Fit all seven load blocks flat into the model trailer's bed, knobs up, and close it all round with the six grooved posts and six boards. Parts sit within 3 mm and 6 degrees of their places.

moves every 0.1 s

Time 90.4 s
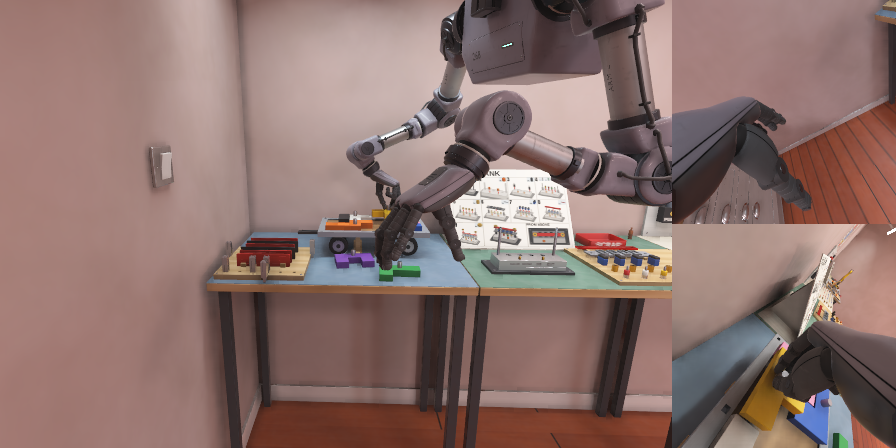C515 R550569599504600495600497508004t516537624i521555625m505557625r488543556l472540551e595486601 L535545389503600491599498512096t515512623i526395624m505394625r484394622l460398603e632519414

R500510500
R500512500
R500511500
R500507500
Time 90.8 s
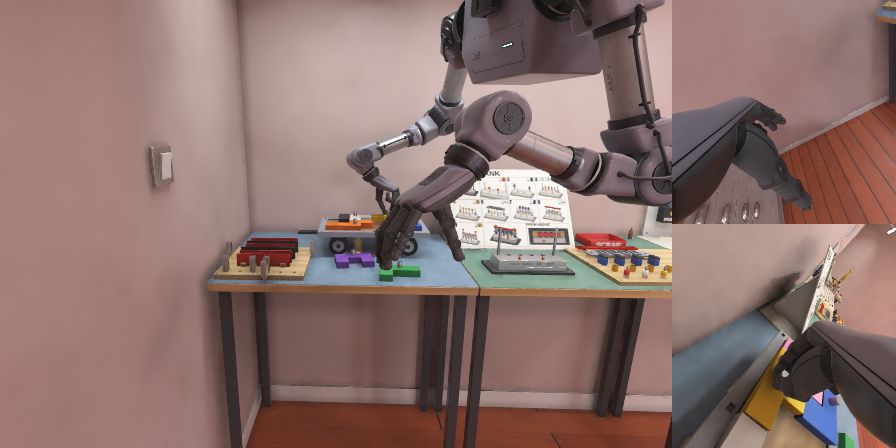C515 R550574599504600494600497508004t516537624i521555625m505556625r488543556l472540551e596492596 L535545389503600491599498512096t515512623i526395624m505394625r484394622l460398603e632519414

R500503500
R500501500
hold
hold
Rt500510497i500495498m500494497
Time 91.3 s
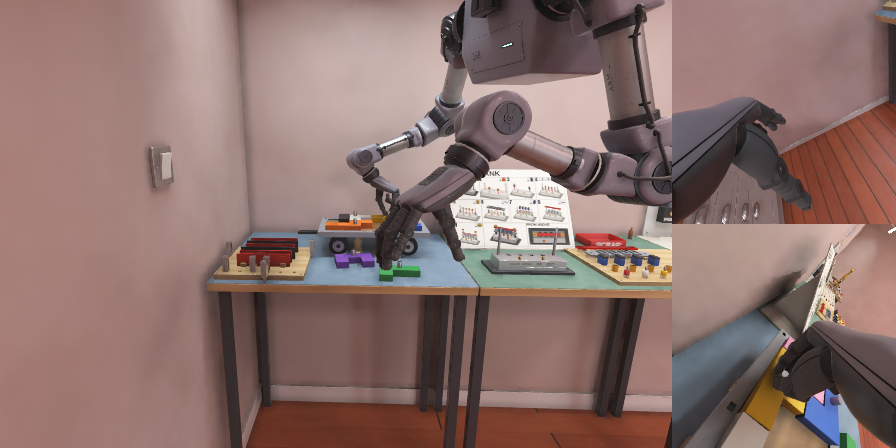C515 R550574599504600495600497508004t516537624i521555625m505557625r488543556l472540551e596493595 L535545389503600491599498512096t515512623i526395624m505394625r484394622l460398603e632519414

Rt499500500i500499500m500499500
Rt500499500i500501500m500501500
hold
R500501500t500500499i500501499m500501499
Rt500499500i500501500
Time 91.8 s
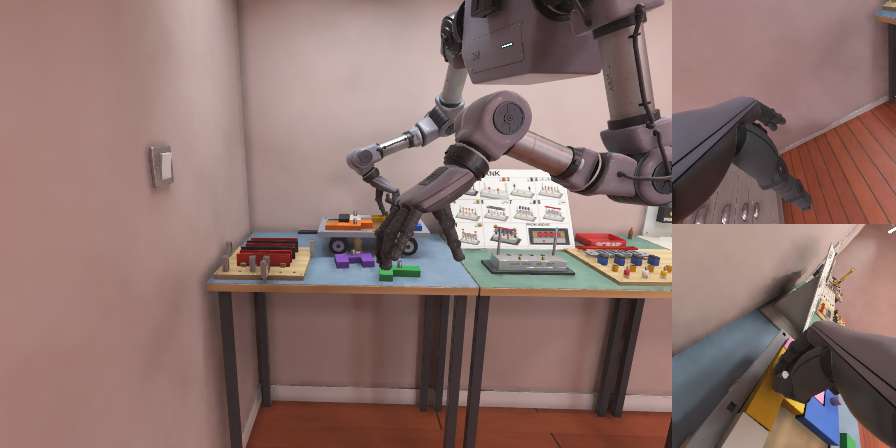C515 R550574599504600495600497508008t515535624i521557625m505559626r488543556l472540551e596493595 L535545389503600491599498512096t515512623i526395624m505394625r484394622l460398603e632519414

Rt500495500i501505500m500504499
Rt500490500i501511500m500509499r500498505l500499504
Rt500485500i501512500m500511500r500499505l501498505
Rt500486500i501508500m500507500r500499505l501498506
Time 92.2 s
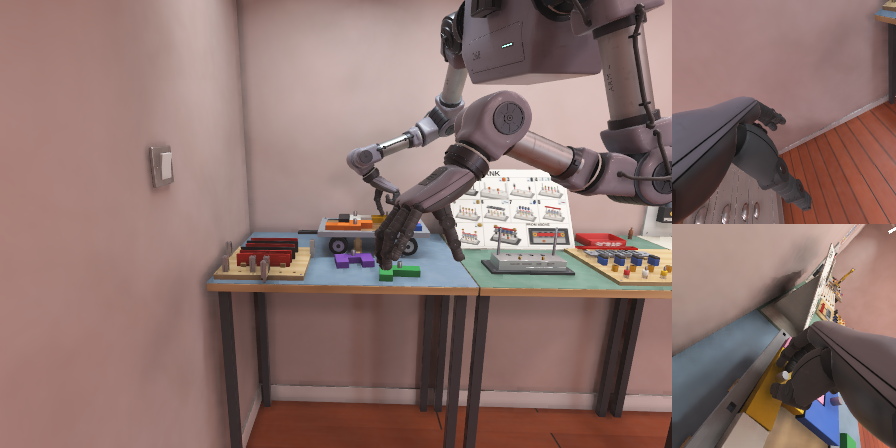C515 R550574599504600495600497508028t515525624i522568625m505569625r488541560l473538555e596493595 L535545389503600491599498512096t515512623i526395624m505394625r484394622l460398603e632519414

Rt500489500r500499505l500499504
Rr500499505l500500503
Rt500496501m500499500
Rt499498501l500500501
Rt499499501r500500501
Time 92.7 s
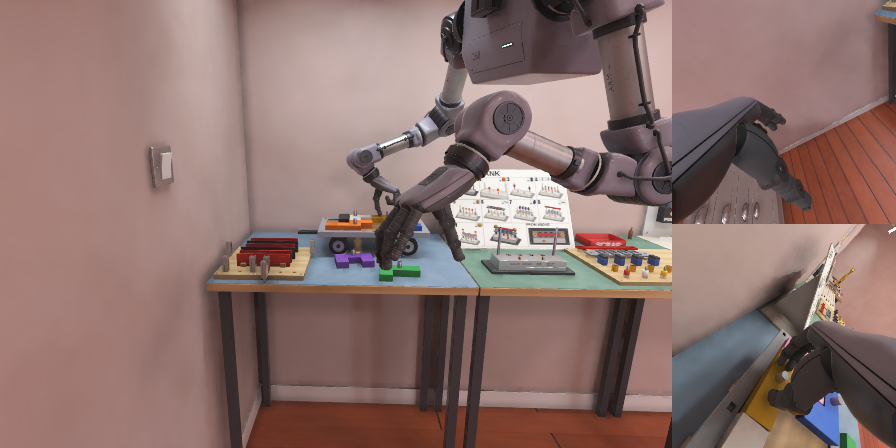C515 R550574599504600495600497508035t515519624i523570625m505569625r489540566l473538559e596493595 L535545389503600491599498512096t515512623i526395624m505394625r484394622l460398603e632519414

Rt499500501
Rt500501501
R500497499t500501501
R500490498t500502500
R497482495500503500500t500504499i500497500m500497500
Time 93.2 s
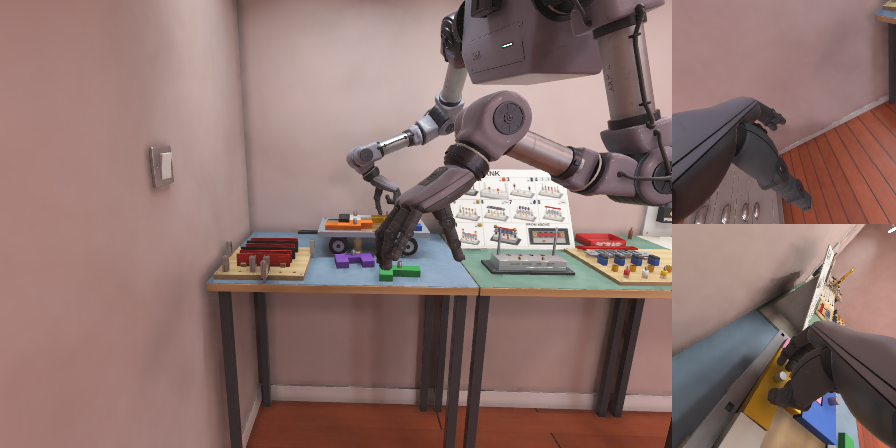C515 R550572598504600495600497508034t515520625i523570625m505569625r489540566l473538559e596491597 L535545389503600491599498512096t515512623i526395624m505394625r484394622l460398603e632519414

R493477489501508500500t500507499i500496500
R490479484501511500500t500507499i500498500m500499500
R488485481501512500500t500501500m500500501
R489491483501511501500t500501500i500499500m500499500
